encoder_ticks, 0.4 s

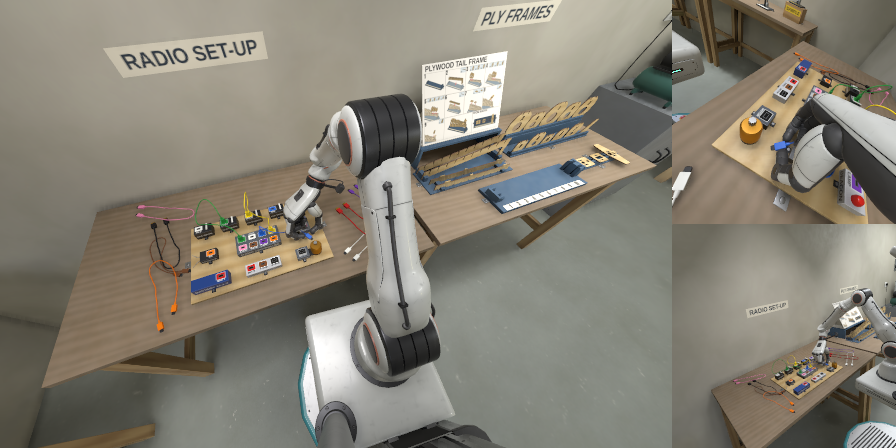R joints -2 31 105 -122 -83 89, 476 127 14, -25 -8 -96, -23 97 -2, 7, tips 24 46 155, 25 88 157, 9 62 105, -14 57 94, -30 55 85. Torso joints 508. Base. Camera 13 139 715, 57 -15 -81, -25 -97 0
2020,2403,3238,665,1102,3057,7,24,46,155,25,88,157,9,62,105,-14,57,94,-30,55,85,508,0,0,2048

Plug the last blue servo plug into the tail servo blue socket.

2018,2405,3235,662,1099,3061,11,24,41,155,25,91,156,9,62,105,-14,57,94,-30,55,84,508,0,0,2048
